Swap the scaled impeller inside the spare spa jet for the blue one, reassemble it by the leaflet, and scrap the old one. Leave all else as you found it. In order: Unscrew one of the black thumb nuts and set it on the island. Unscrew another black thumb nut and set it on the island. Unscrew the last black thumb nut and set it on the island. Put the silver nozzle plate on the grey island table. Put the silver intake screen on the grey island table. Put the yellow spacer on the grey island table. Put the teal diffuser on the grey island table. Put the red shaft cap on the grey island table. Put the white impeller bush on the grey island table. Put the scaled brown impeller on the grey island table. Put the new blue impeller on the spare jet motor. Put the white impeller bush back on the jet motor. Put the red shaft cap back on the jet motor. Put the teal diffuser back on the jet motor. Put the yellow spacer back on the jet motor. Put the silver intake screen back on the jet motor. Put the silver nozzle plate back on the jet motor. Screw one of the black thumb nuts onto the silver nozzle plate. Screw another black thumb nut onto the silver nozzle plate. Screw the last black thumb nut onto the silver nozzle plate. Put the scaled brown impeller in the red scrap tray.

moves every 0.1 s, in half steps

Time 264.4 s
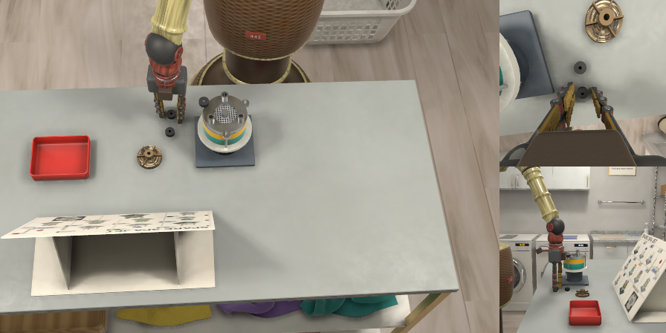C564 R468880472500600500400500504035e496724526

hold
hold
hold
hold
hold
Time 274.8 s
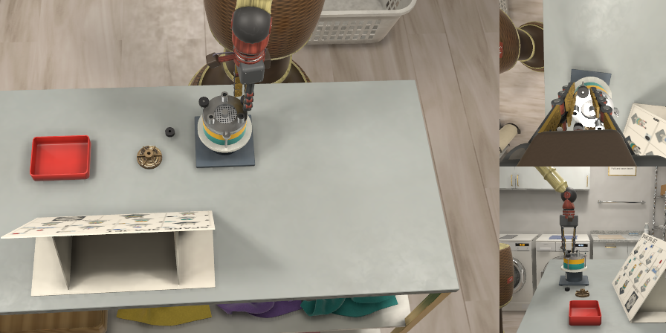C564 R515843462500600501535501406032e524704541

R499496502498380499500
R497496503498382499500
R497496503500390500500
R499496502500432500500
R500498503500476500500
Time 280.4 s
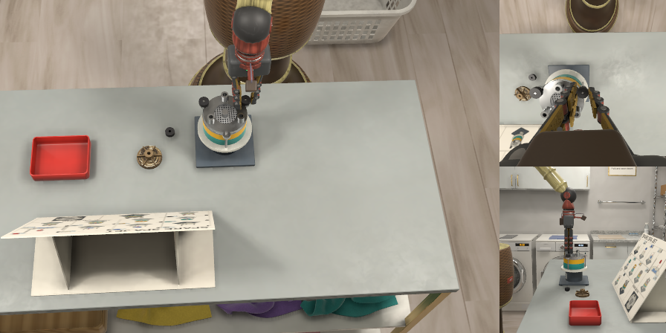C564 R515844462500600500599500514028e524704541

R499496502500404500500
R500496503500386500500
R500496503500382500500
R499496504498380499500
R497496503498382499500
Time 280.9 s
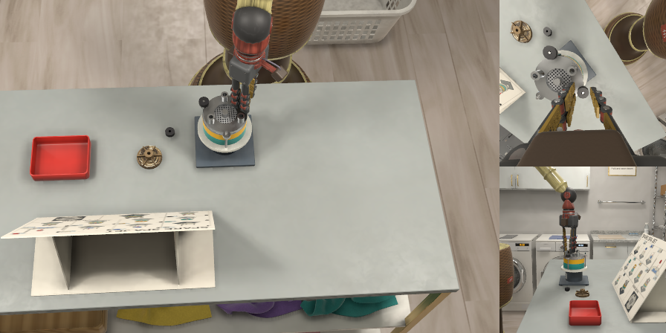C564 R515844462500600500540500592032e524704541

R497498503500382500500
R499498502500382500500
R499498502500382500500
R499496502500382500500
R497496503500380500500
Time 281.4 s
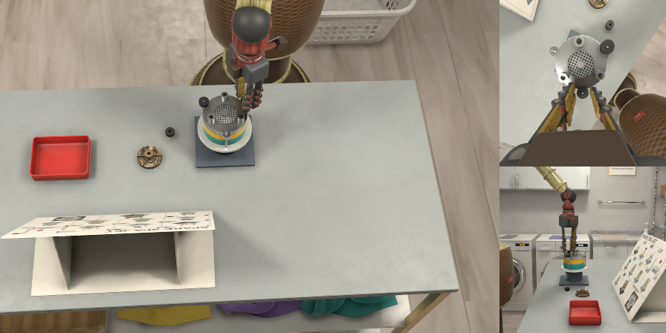C564 R515844462500600500436500576032e524704541

R497496503500380500500
R497498503500382500500
R499498502500382500500
R499496502500382500500
R500496503500382500500
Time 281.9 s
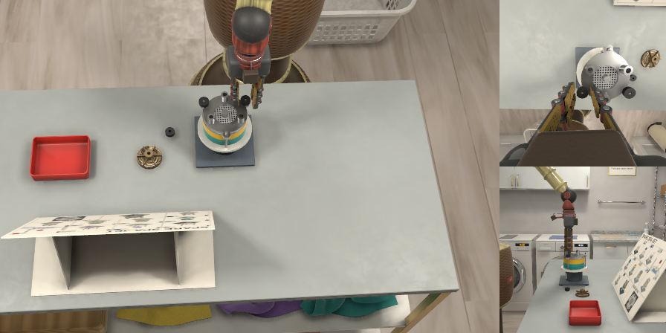C564 R515844462500600500403500475032e524704541

R500496503498382499500
R497498503498380499500
R497498503500380500500
R497498503500382500500
R499496502500382500500
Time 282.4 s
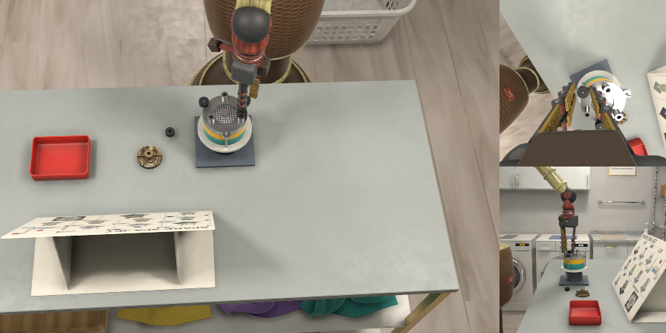C564 R515844462500600500480500402032e524704541

R499496502500382500500
R499496502498382499500
R497496503498382499500
R499496504500382500500
R500498503500390500500
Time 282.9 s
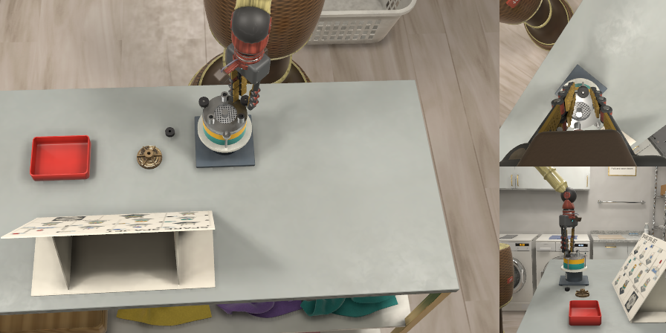C564 R515844462500600500579500439032e524704541

R499498502498430499500
hold
hold
R497496503500500500500
hold
R499496502500500500483
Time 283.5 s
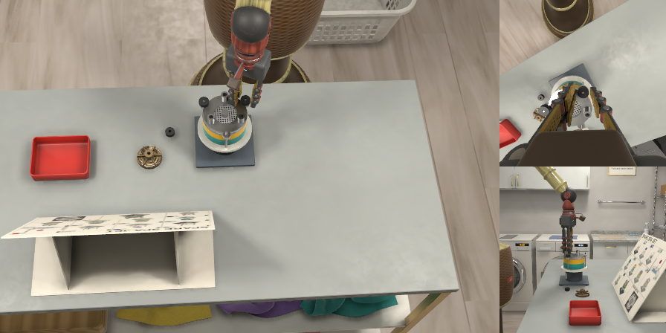C564 R515844462500600500594500466032e524704541

hold
R499498502500502500500
hold
R499498504500510500500
R497496503500550500500
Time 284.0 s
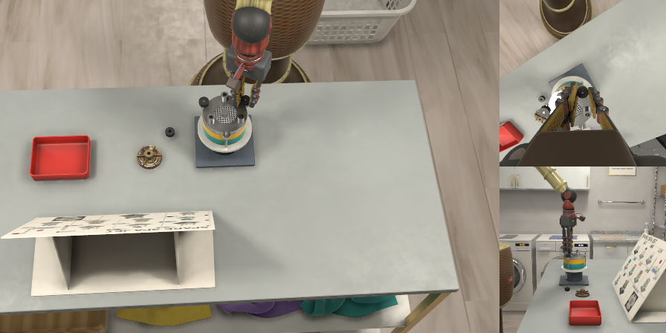C564 R515844462500600500591500459023e524704541

R497496503500594500500
R497498503500616500500
R497498503500620500490
R497498503502618501500
R497498503502618501500
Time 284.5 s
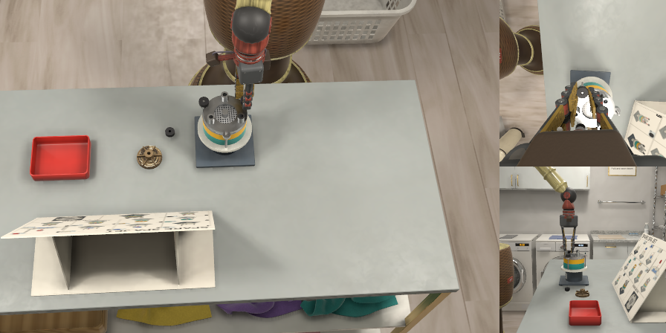C564 R515844462500600500507500400022e524704541

R497498503500620500500
R497498503500620500500
R497498503500618500500
R497498503500618500500
R497498503501618498500
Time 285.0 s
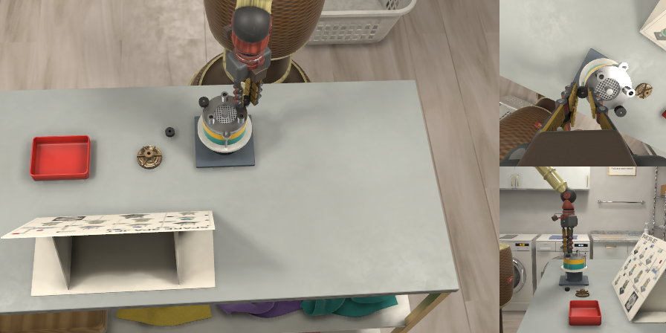C564 R515844462500600500413500450022e524704541

R497498503501620498500
R499498502500620500500
R499498502500618500500
R499498502500618500500
R499498502500620500500
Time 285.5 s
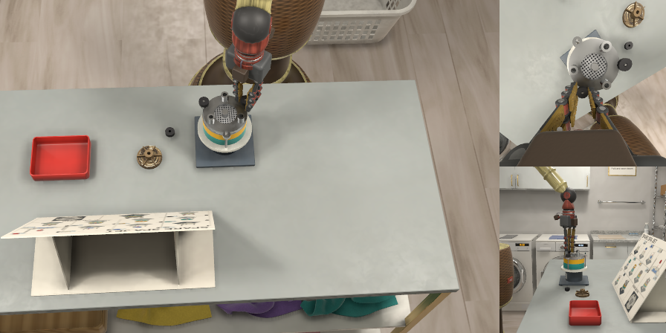C564 R515844462500600500418500557022e524704541

R499498502500620500500
R499498502500618500500
R499498502500618500500
R499498502500620500500
R497498500500620500500
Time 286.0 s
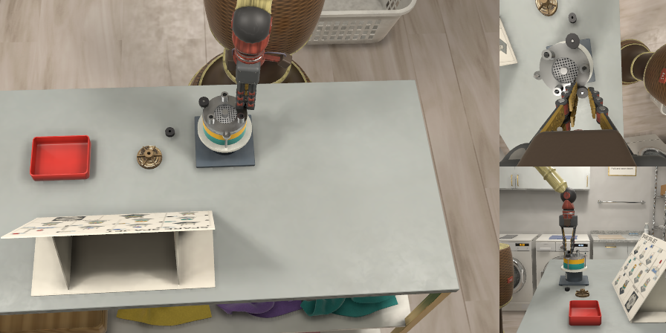C564 R515844462500600500515500599022e524704541

R497498500500618500500
R497498500500618500500
R496498502500620500500
R496498502500620500500
R496498502500610500500
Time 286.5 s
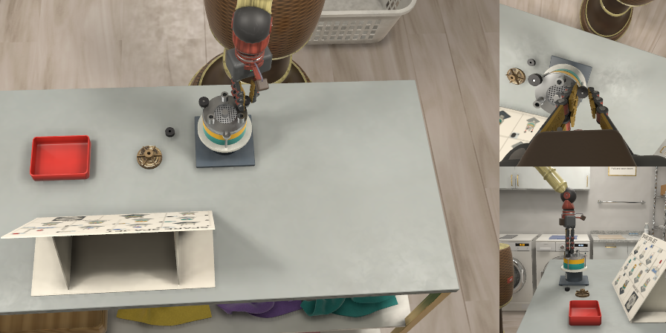C564 R515844462500600500595500530022e524704541

R496498502500568500500
R496498502500524500500
R496498502500504500500
hold
R497496503
hold
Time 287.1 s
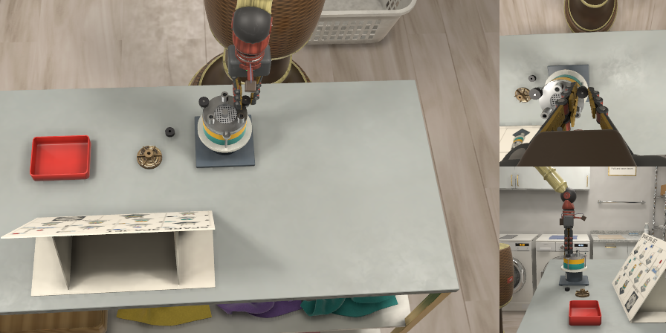C564 R515844462500600500600500510022e524704541

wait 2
R497498503500498500510
R496498502
hold
R496498502500490500500
R496498502500448500500
R497496503500404500500
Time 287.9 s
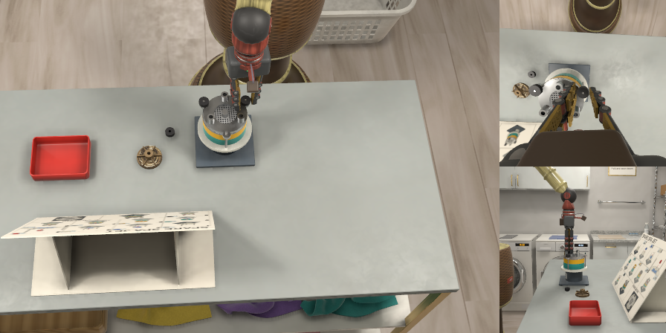C564 R515844462500600500597500526032e524705541

R499496504500384500500
R500496503500380500500
R500498503500380500500
R499498502498382499500
R497496503498382499500
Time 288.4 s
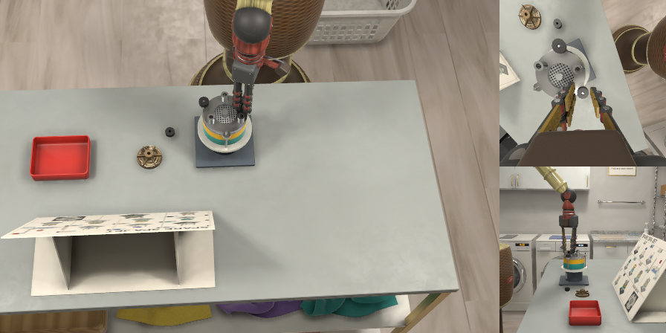C564 R515844462500600500520500598032e524705541

R497496503500382500500
R497496503500382500500
R499498502500380500500
R499496502500380500500
R499496502500382500500
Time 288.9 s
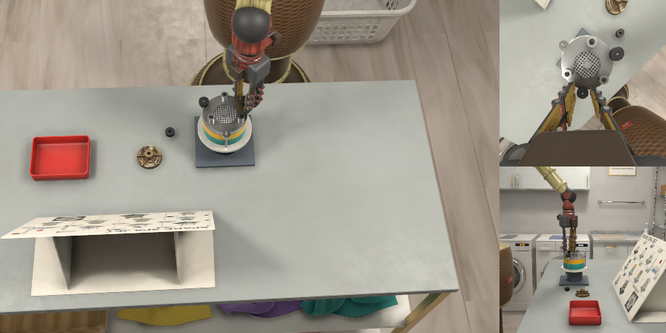C564 R515844462500600500420500560032e524704541

R497496503500382500500
R499498504500382500500
R499498504500382500500
R499498502500380500500
R499496502498380499500
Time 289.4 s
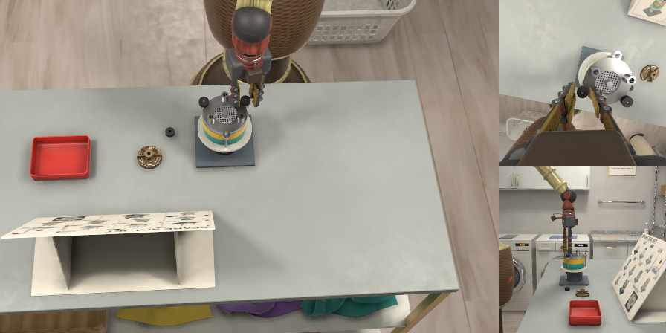C564 R515844462500600500411500455032e524705541

R499496502498382499500
R497496503500382500500
R497498503500382500500
R499498502500382500500
R499498502500380500500
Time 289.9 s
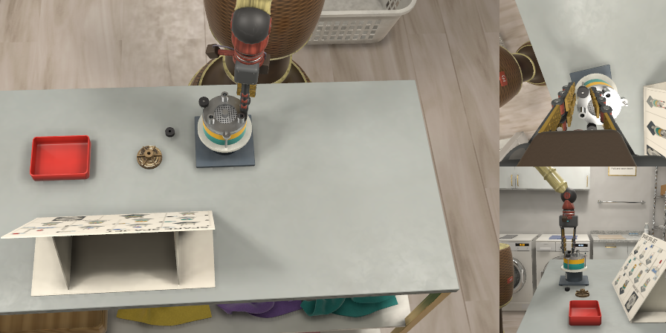C564 R515844462500600500502500400032e524705540

R499496502498380499500
R499496504498382499500
R499496504498382499500
R499496502500390500500
R497496500500430500500
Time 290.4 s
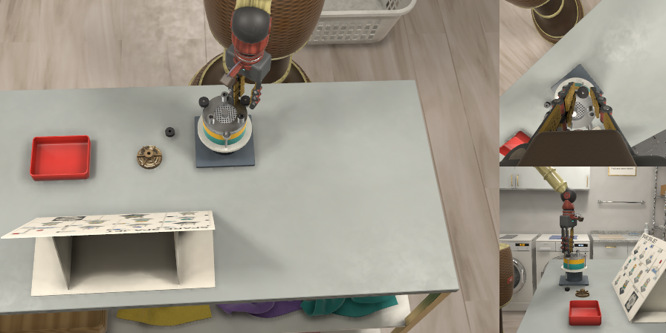C564 R515844462500600500590500456032e524705541

R499498502
hold
hold
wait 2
R497496503500500500480
hold
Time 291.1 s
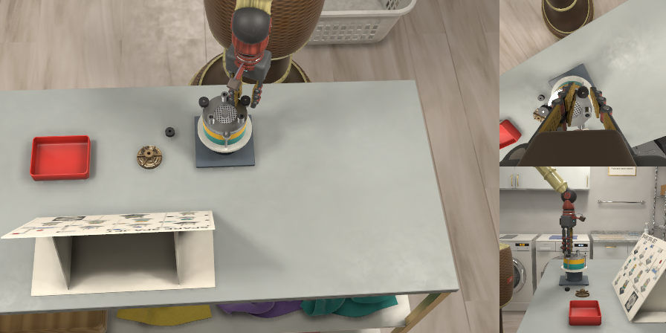C564 R515844462500600500594500466032e524705540

hold
R499498502500508500500
R499498502500544500500
R497498503499582502500
R497498503499600502500
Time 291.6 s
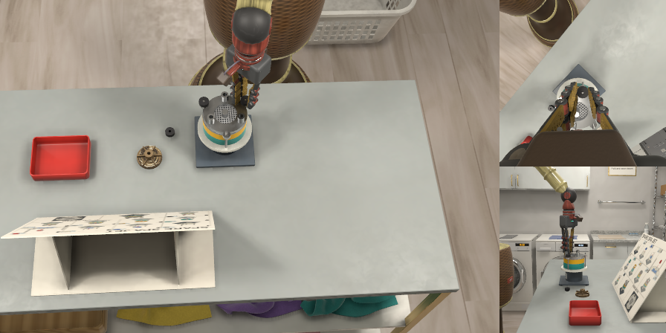C564 R515844462500600500572500431023e524705541

R497498503500602500500
R497496503500604500500
R497496503500604500500
R497496503500604500500
R497496503500604500500
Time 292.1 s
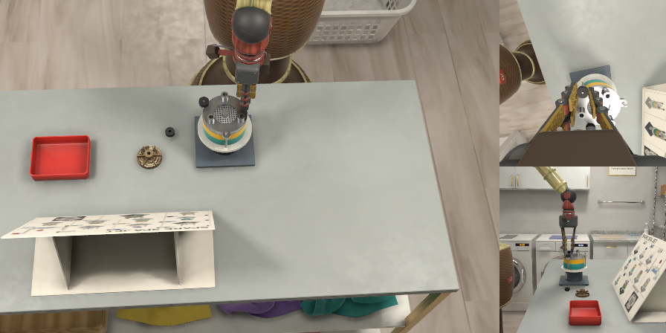C564 R515844462500600500483500401022e524704541

R499496502500604500500
R499496502500604500500
R499496502500604500500
R499496502500604500500
R499496502500604500500
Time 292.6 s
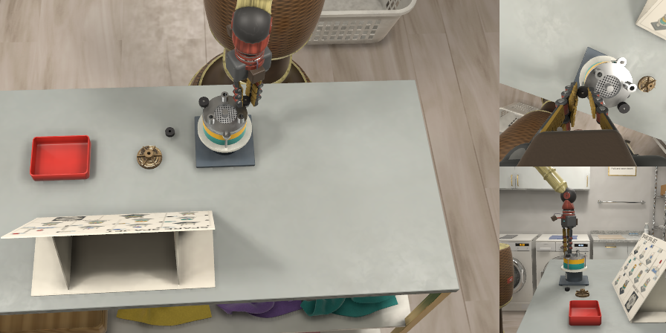C564 R515844462500600500409500459022e524704541

R499496502500604500500
R499496502500604500500
R497496500500604500500
R497496500500604500500
R496496502500604500500
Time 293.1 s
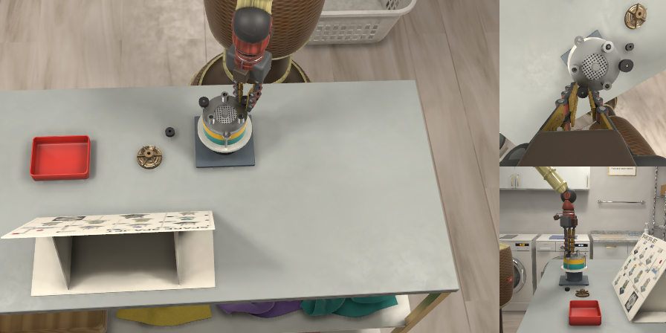C564 R515844462500600500415500553022e524705541

R496496502500604500500
R496496502500600500500
R496496502500584500500
R496496502500564500500
R496496502500544500500
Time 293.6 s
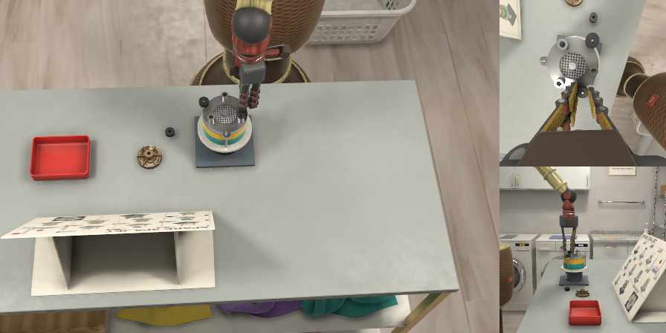C564 R515844462500600500474500597022e524705541

R496496502500528500500
R496496502500520500500
R496496502500520500500
R496496502500520500500
R496496502500520500500
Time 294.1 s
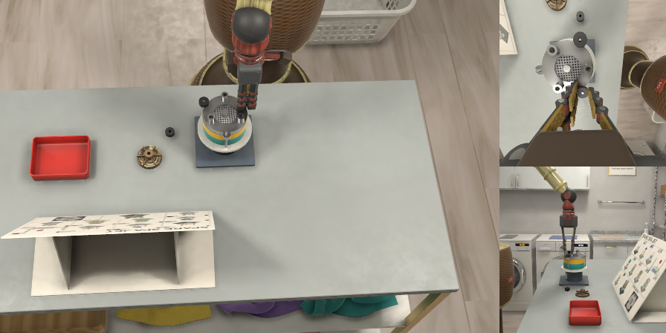C564 R515844462500600500493500600022e524705540

R496496502500520500500
R496496502500520500500
R496496502500520500500
R496496502500520500500
R499496502500496500500
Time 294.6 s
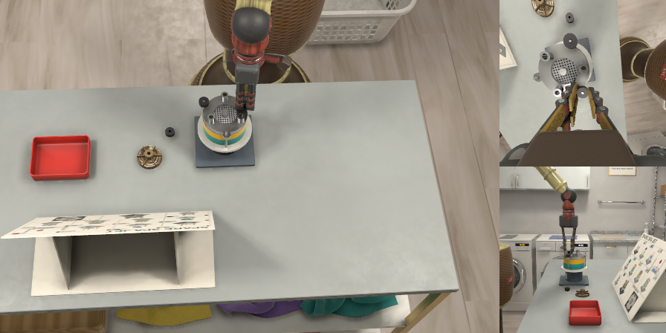C564 R515844462501600500509500600022e524705540

hold
R497496503500494500500
hold
hold
R497496503499498502513
hold
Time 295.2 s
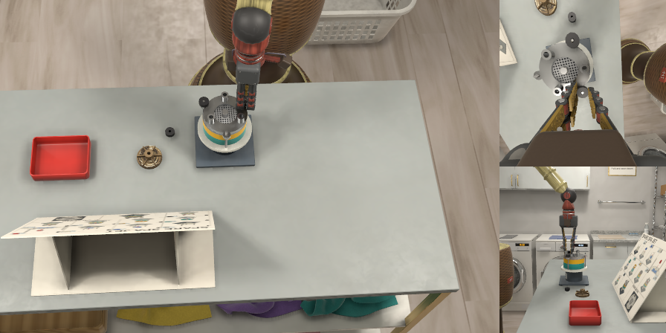C564 R515844462500600500505500600022e524705541

hold
hold
hold
R499496502500498500500
R499484502
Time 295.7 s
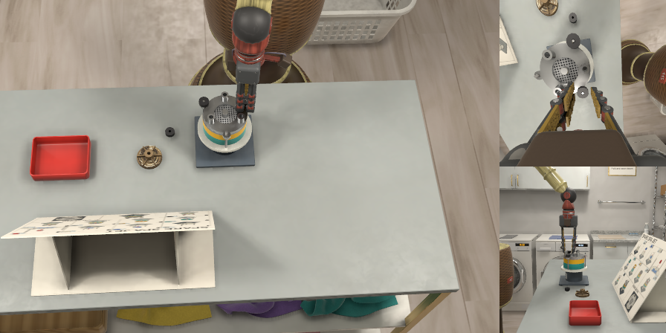C564 R515844462500600500504500600035e524704541

R500468503500498500500
R499446504500486500500
R496432505500470500500
R485432502500452500500
R470444501500438500500
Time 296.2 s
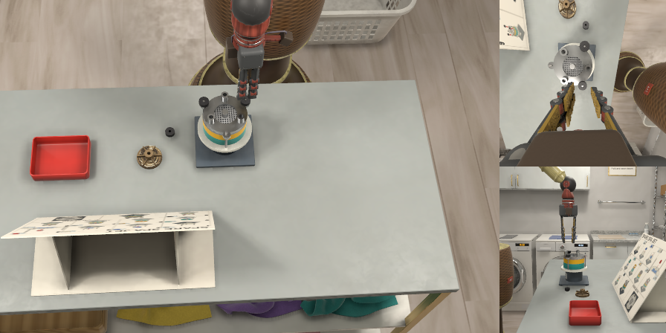C564 R513829462500600499476501597035e524700548

R440462496500432500500
R412476492500430500500
R393494494503430500500
R388508495502430501500
R393532494499430502500
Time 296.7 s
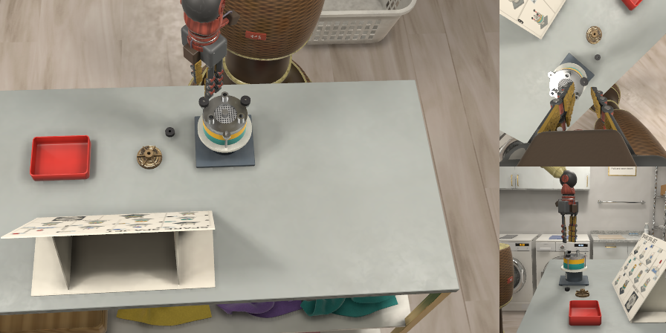C564 R488827460501600500422501562035e516701546

R405554496499430502500
R422578498500430503500
R439594497499432504500
R454604497497444503500
R466604499499460502500
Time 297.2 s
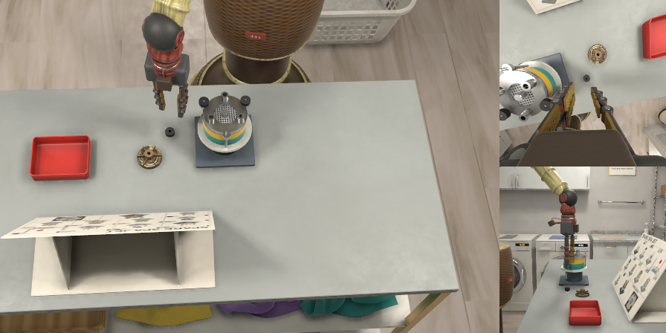C564 R470851458501600500400501508035e504712533

R477596502499478502500
R487588502
R496572502
R502556501
R504538501
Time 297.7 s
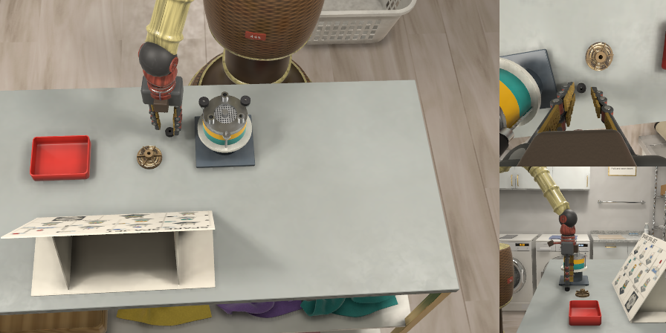C564 R467871458501600500400501502035e497723523

R503526503
hold
R502500501
hold
hold
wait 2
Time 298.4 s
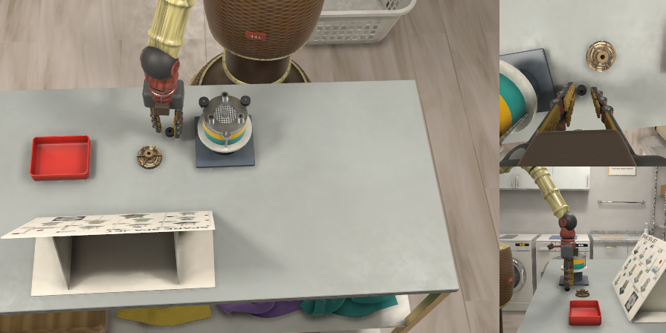C564 R467874458500600500400500502035e497725521

R504496501
hold
hold
hold
R503510505
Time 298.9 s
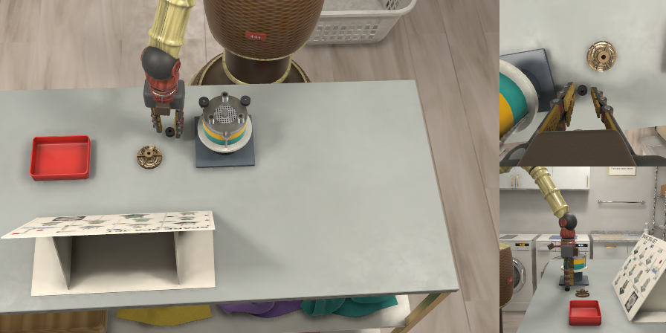C564 R467874458500600500400500502035e497725521

R505522510
R503524508
R502516504500502500500
hold
R502500501
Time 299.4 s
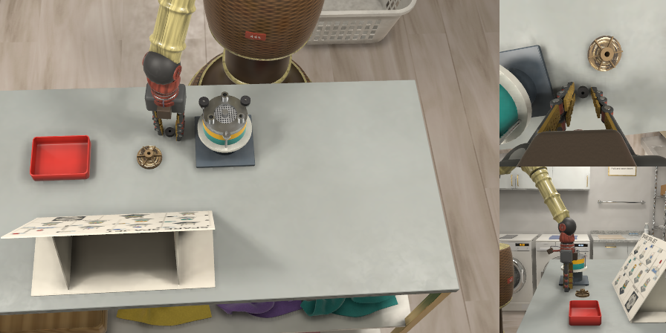C564 R468879459500600500400500503035e496728520

hold
hold
R502496501500500500480
hold
hold
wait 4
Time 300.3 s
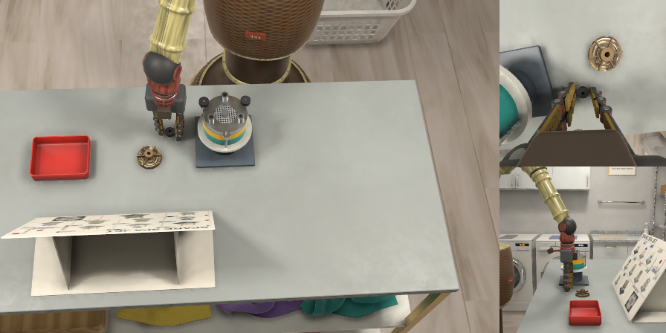C564 R468879459500600500400500503029e496728520

hold
hold
hold
hold
R500496503499500502490
